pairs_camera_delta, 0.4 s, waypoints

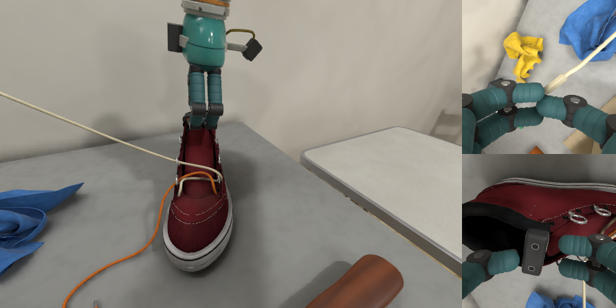R -56 -57 342, -16 81 57, 29 59 -75, 32, tips 0 -25 129, 12 24 131, -12 24 131. L -401 -140 114, -37 59 71, 70 68 -20, 0, tips 0 7 129, 12 -4 130, -12 -3 130. Base. Head -12 30. Camera 1060, 0 -86 -50

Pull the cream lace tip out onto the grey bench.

R: position x=+15 y=-17 z=-14 rotation rx=+0.1 ry=+7.6 rz=+5.4 grip=-12 thumb thumb_x=+0 thumb_y=+5 thumb_z=+0 index index_x=+0 index_y=-7 index_z=+0 middle middle_x=+0 middle_y=-7 middle_z=-1 | L: position x=-7 y=-3 z=-5 thumb thumb_x=+0 thumb_y=-1 thumb_z=+0 index index_x=+0 index_y=+3 index_z=-2 middle middle_x=+0 middle_y=+1 middle_z=+0 | base forward=+0 left=+0 turn_left=+0.0
